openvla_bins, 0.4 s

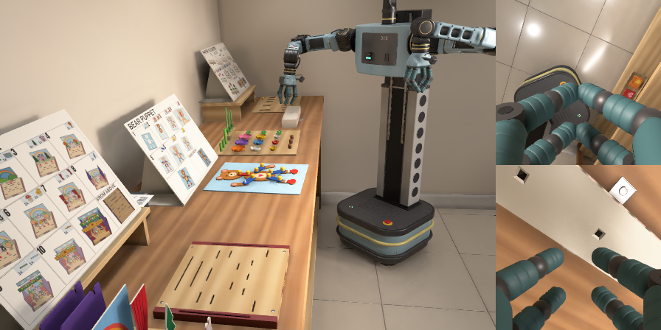R 195 -321 2058, -8 96 28, 47 29 -83, 21, tips 19 -19 131, 19 18 131, -19 19 131, -19 -19 131. L 640 -290 1541, 7 93 37, -98 14 -17, 0, tips 19 6 130, 19 -7 130, -19 -8 131, -19 5 130. Base. Camera 1343, -7 -93 -37

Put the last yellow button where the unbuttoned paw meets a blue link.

123 97 215 127 129 129 48 128 128 128 128 128 128 128 128 128 128 128 128 128 128 128 128 128 128 0 128 128 128 128 128 128 128 128 128 128 128 128 128 128 128
